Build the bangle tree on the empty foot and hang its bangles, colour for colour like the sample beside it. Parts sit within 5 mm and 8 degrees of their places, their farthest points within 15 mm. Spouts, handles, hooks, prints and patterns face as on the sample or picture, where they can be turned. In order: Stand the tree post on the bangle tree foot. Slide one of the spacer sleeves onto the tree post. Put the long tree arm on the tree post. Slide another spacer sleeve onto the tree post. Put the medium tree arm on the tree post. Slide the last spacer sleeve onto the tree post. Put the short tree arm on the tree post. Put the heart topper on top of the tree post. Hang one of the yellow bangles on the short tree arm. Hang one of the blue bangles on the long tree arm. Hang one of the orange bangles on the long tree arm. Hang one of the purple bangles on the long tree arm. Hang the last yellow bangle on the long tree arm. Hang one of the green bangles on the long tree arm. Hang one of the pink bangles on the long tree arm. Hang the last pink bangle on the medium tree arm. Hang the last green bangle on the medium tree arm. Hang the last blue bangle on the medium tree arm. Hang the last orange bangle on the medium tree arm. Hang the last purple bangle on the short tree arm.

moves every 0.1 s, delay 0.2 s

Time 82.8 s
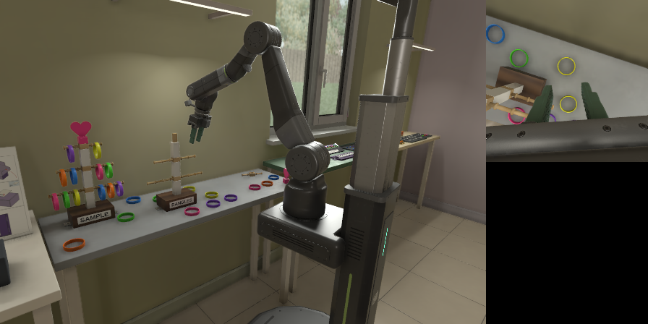C516 R447572580475596513543499590040e515467513

R536524534500488498500
R536524534500488498500
R537524534500488498500
R537523534500488498500
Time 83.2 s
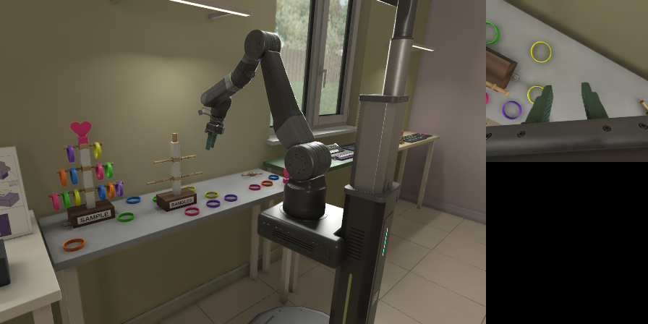C516 R462582595476597508527499596040e516472525

R537523533500489498500
R537524533501489498500
R537524533501488498500
R537524533500488498500
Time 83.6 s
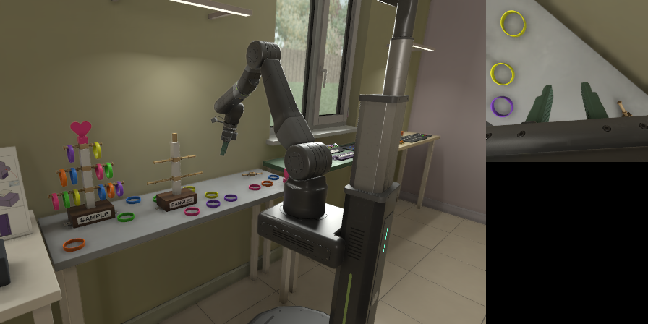C516 R478593610477597503509499600040e518479539

R536524533500488498500
R537524533500488498500
R537523533500488498500
R537523532500489499500
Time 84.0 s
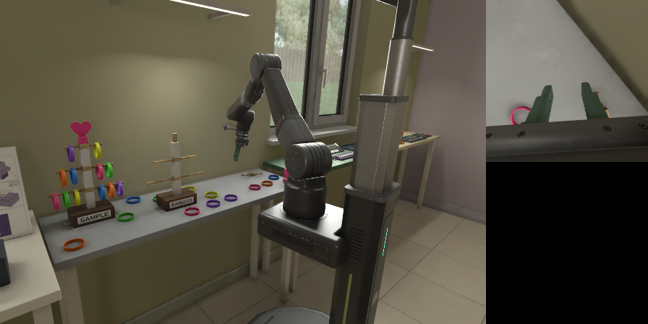C516 R493604625480598499491499600040e522488553

R534522530501490499500
R530519526501491499500
R523514519501492499500
R516509512500495499500
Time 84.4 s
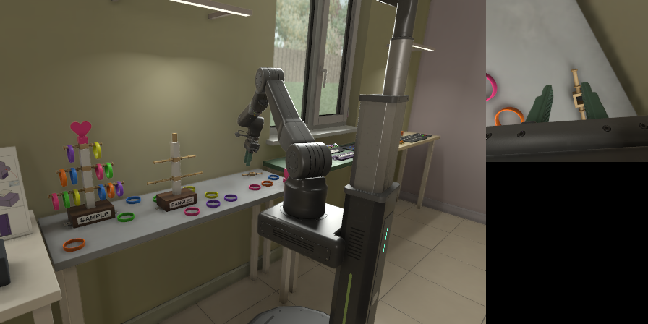C516 R509614639482598496475499597040e527501567

R509505507500497499500
hold
hold
hold
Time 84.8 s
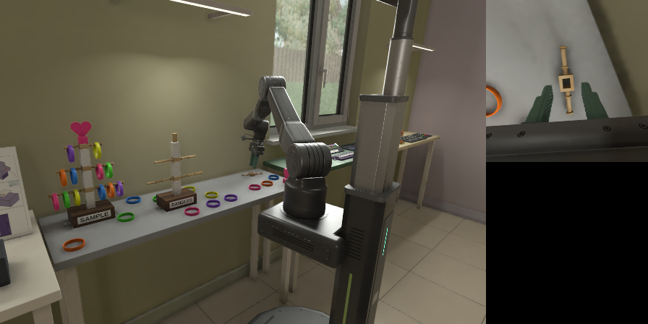C516 R516619646483598494467500594040e530508572

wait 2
R499499498
hold
R499498499
hold
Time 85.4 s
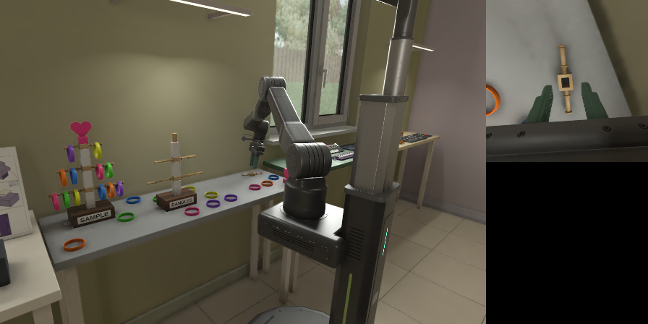C516 R516619646483598494466500594040e530508572

hold
R500508498
R499516497
R498522497
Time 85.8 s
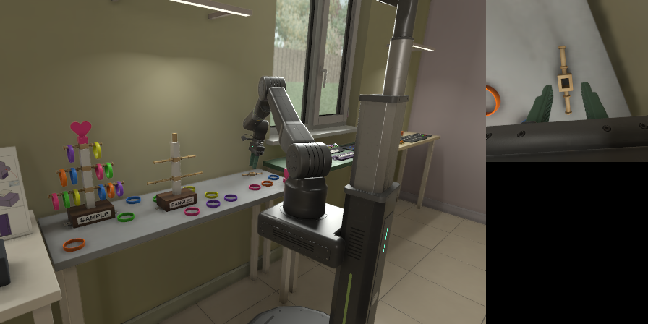C516 R516619646483598494466500594040e530508572

R498521497
R499517497
R499511498
R500505499
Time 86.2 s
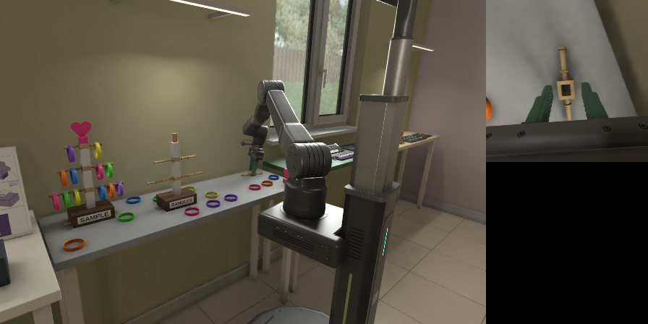C516 R515627645483598494466500594040e529512575

hold
hold
hold
R500499499500499500460
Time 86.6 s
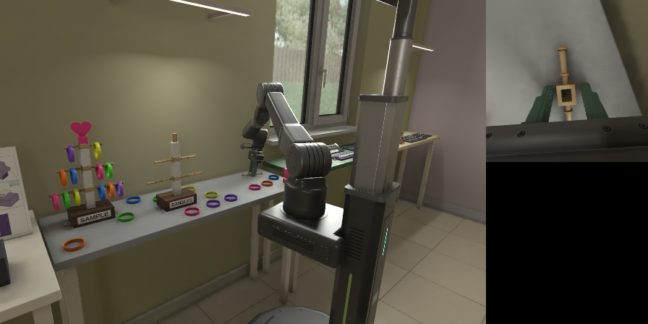C516 R515631645483598494466500594040e529514576

hold
hold
hold
hold
hold
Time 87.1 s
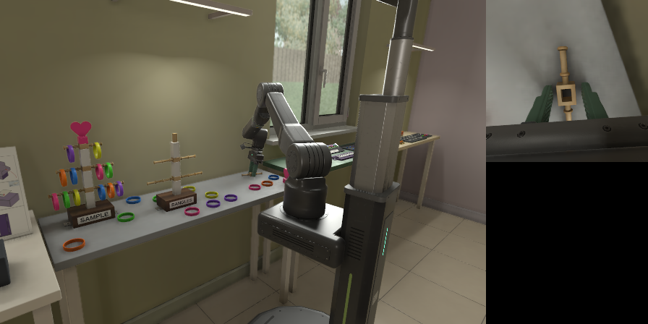C516 R515631645483598494466500594036e529514576

R499494498
R499485498
R493474492
R484466481500498500500
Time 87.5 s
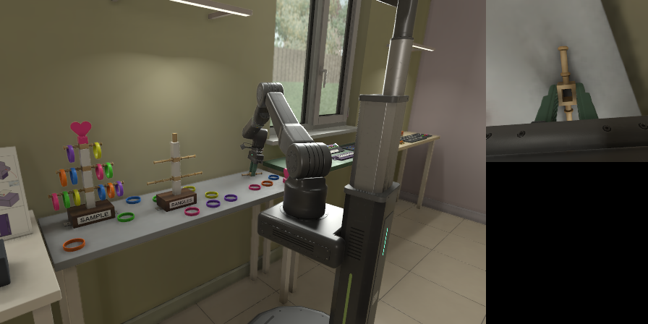C516 R515630645483598494466500594023e529514575

R475463470500497499500
R470466465499497499500
R467468463499496500500
R467469463499496500500
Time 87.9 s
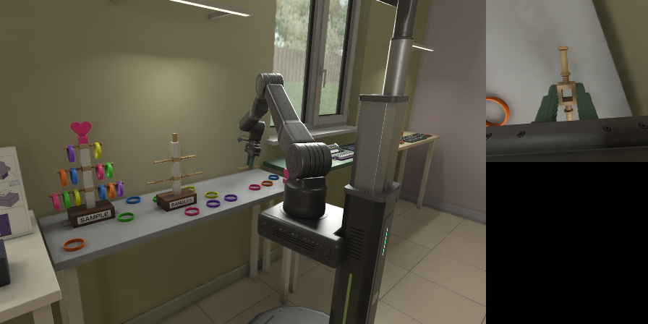C516 R509617638484599494463500593023e526503568

R467468462499496500500
R467469462499496500500
R467469462500496501500
R468469462500496501500
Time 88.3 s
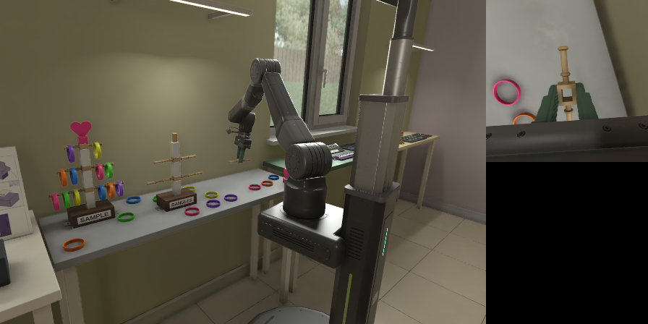C516 R495604623485599492458501591023e521490555

R468469462499497500500
R468469462499497500500
R467469463500496500500
R468469462500496500500
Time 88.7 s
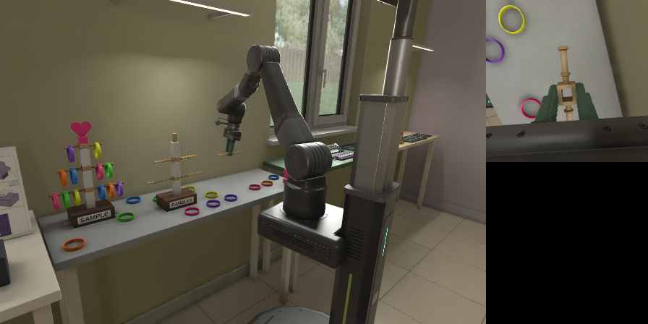C516 R481591607485599491454501589023e518480540

R468469462500496500500
R468469462499496501500
R468469462499496501500
R469469462500496500500
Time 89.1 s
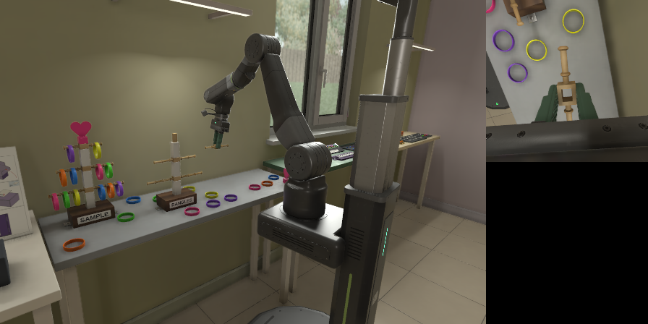C516 R467578591486599491449501586023e516472527

R469470462500496500500
R469470461500496501500
R469471461500496501500
R470471460500496500500
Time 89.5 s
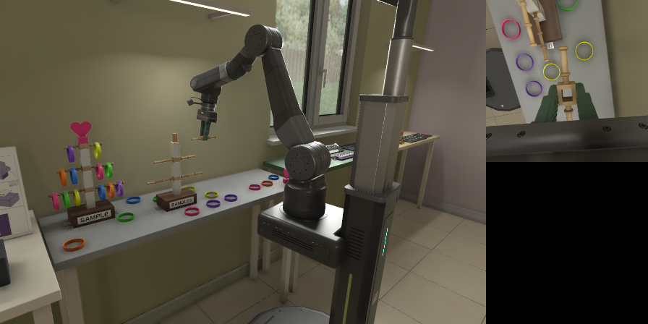C516 R454565574486599490444501583023e516468515

R470473459499496500500
R471475457500496500500
R475480457500496500500
R479486460500497500500
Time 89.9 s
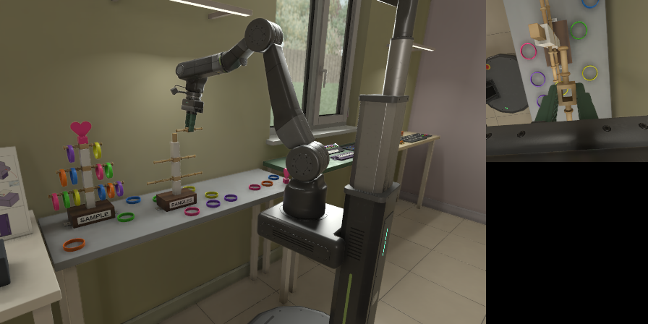C516 R441553557487599489439500579023e515465506

R485494470499498500500
R492503483499498501500
R497507493500499501500
hold
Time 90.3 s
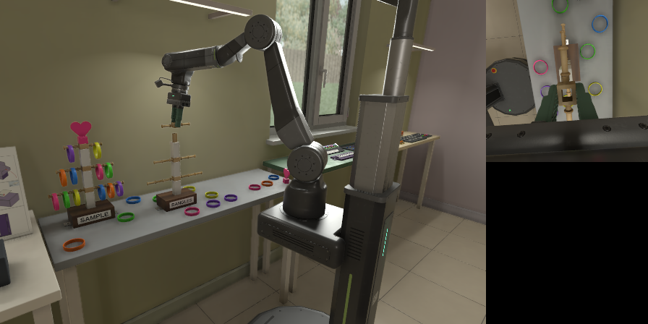C516 R431548541488599489436501577023e514465500

hold
hold
hold
hold
R503500500
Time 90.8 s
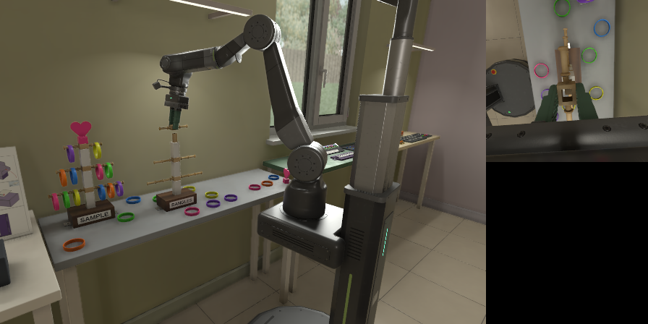C516 R430549539487599489435500576023e514465499

R503500501
hold
hold
hold
R501504500
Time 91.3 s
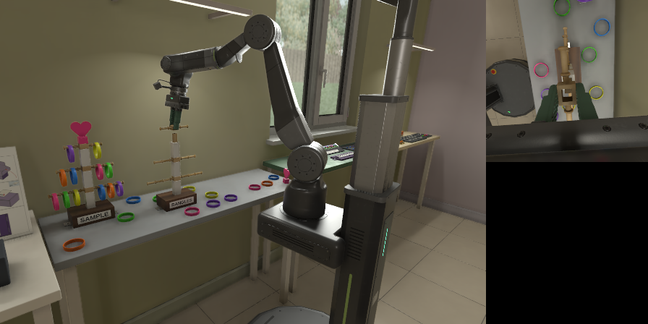C516 R431550540487599489435500576023e514465499

R501508501
R501509501
R501508500
R501507500
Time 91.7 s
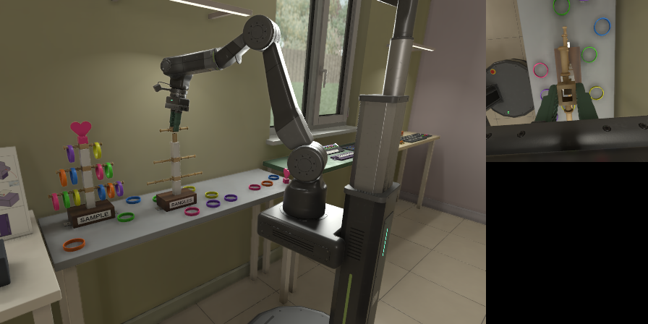C516 R431552540487599489435500576023e513465500

R501505500
R502503499
hold
hold
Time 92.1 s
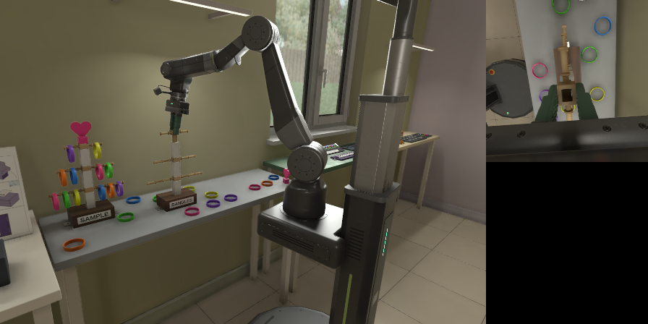C516 R431555540487599489435500576023e512465500

R501499500
R501500500
R501505500
R501510499
R501512499
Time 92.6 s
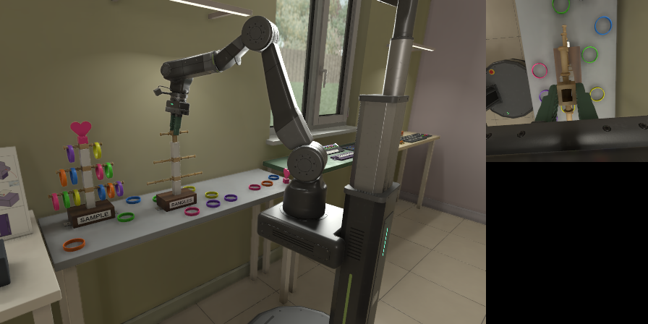C516 R431556540487599489435500576023e512465500

R501512499
R502510499
R501507499
hold
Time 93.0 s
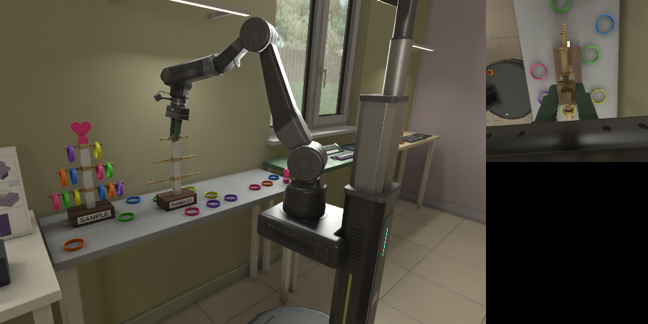C516 R431561540487599489435500576023e511466501

R501500500
hold
hold
R501499500500500500517
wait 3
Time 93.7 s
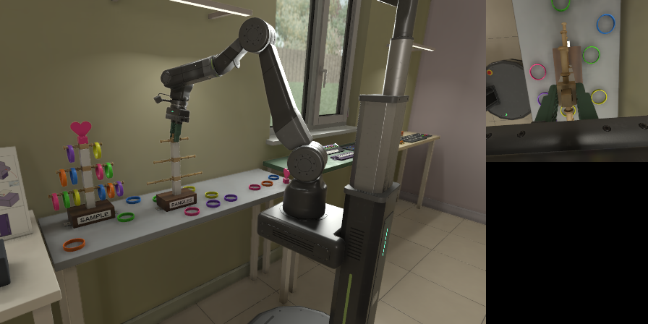C516 R431562540487599489435500576023e510467501

R502498499
R503490500
R506482503500501500500
R517481512500506501500
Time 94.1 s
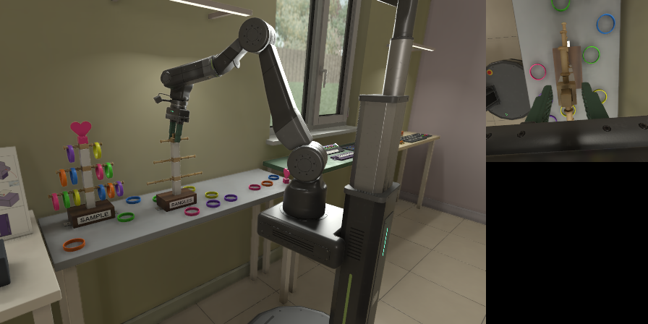C516 R431562540487599489435500576040e510467501

R530486521500512501500
R540496527500517501500
R543506529500519501500
R545513528500520500500
